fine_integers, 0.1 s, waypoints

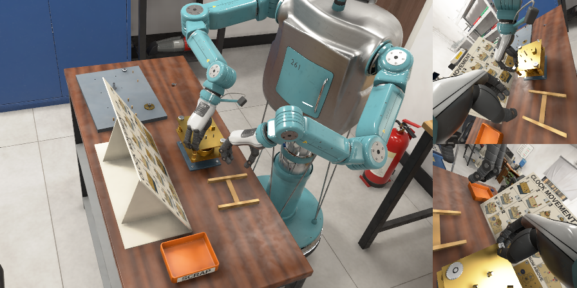R 564 -42 970, 5 2 -100, 98 21 6, 7, tips 11 36 123, 25 56 125, 6 59 125. L 558 123 1031, 0 0 -100, -42 91 0, 33, tips 16 -23 124, 21 -71 126, 4 -71 126. Base. Camera 1267 646 1892, -55 -48 -68, -73 67 12
56441,-4160,96953,19527,24196,714,683,1132,3595,12314,2485,5640,12480,571,5916,12531,55846,12346,103091,6698,-30644,1,3334,1558,-2273,12444,2086,-7102,12568,422,-7111,12551,0,0,0

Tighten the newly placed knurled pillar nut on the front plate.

56581,-4336,96905,19555,24167,684,0,1128,3678,12319,2496,5653,12468,632,5914,12531,55809,12305,103100,6809,-30647,-6,3386,1540,-2186,12458,2094,-7111,12586,423,-7129,12557,-19,-18,-2
